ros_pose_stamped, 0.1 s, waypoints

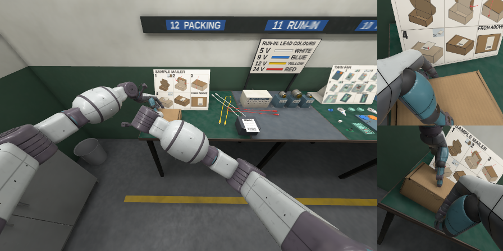R 674 171 112, 9 -1 -100, 99 -6 9, 0, tips 21 48 152, 25 65 155, 9 54 85. L 872 193 87, -27 -55 -79, -96 7 28, 64, tips 20 0 153, 21 -116 155, 9 -54 93. Base. Head 0 46. Camera 195 0 646, 70 0 -72, 0 -100 0
right_pose: {position: {x: 0.6742, y: 0.1706, z: 0.1121}, orientation: {x: 0.729, y: 0.683, z: 0.031, w: 0.033}}
right_gripper: {position: 0.0000}
right_thumb: {thumb_x: 0.0212, thumb_y: 0.0482, thumb_z: 0.1524}
right_index: {index_x: 0.0252, index_y: 0.0650, index_z: 0.1547}
right_middle: {middle_x: 0.0090, middle_y: 0.0543, middle_z: 0.0854}
left_pose: {position: {x: 0.8718, y: 0.1926, z: 0.0874}, orientation: {x: 0.676, y: -0.662, z: 0.103, w: 0.308}}
left_gripper: {position: 0.0644}
left_thumb: {thumb_x: 0.0201, thumb_y: -0.0002, thumb_z: 0.1535}
left_index: {index_x: 0.0213, index_y: -0.1156, index_z: 0.1547}
left_middle: {middle_x: 0.0086, middle_y: -0.0543, middle_z: 0.0929}
base: {forward: 0.0000, left: 0.0000, turn_left: 0.000}
head: {pan: 0.002, tilt: 0.802}

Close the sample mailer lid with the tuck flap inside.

right_pose: {position: {x: 0.6745, y: 0.1710, z: 0.1118}, orientation: {x: 0.729, y: 0.683, z: 0.032, w: 0.034}}
right_gripper: {position: 0.0004}
right_thumb: {thumb_x: 0.0212, thumb_y: 0.0508, thumb_z: 0.1518}
right_index: {index_x: 0.0257, index_y: 0.0624, index_z: 0.1541}
right_middle: {middle_x: 0.0090, middle_y: 0.0544, middle_z: 0.0854}
left_pose: {position: {x: 0.8705, y: 0.1927, z: 0.0830}, orientation: {x: 0.671, y: -0.672, z: 0.129, w: 0.285}}
left_gripper: {position: 0.0645}
left_thumb: {thumb_x: 0.0191, thumb_y: -0.0010, thumb_z: 0.1525}
left_index: {index_x: 0.0214, index_y: -0.1151, index_z: 0.1544}
left_middle: {middle_x: 0.0086, middle_y: -0.0543, middle_z: 0.0930}
base: {forward: -0.0002, left: -0.0001, turn_left: -0.001}
head: {pan: 0.015, tilt: 0.804}
